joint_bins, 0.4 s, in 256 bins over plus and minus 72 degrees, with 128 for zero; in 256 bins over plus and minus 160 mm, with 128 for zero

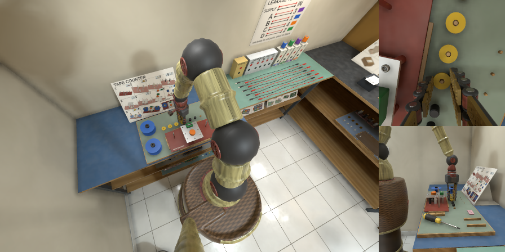R joints 6 18 40 96 0 25 75, 532 -48 846, 1 0 -100, 99 16 1, 27. Torso joints 254. Camera 36 160 1728, 43 -23 -87, -47 -88 0

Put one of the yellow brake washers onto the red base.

128 127 128 129 128 129 128 42 128
